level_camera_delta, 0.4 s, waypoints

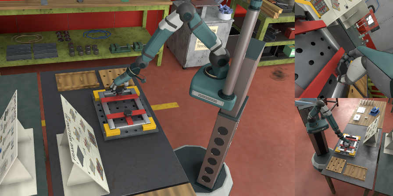R -58 1096 1449, -8 98 20, -94 -1 -35, 39, tips 9 18 124, 24 72 126, 6 74 125. Base. Camera 1196, 6 61 79, 100 -10 0

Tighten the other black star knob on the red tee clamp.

R498498503477533495485t514530492i498486497m499486496 B500500500
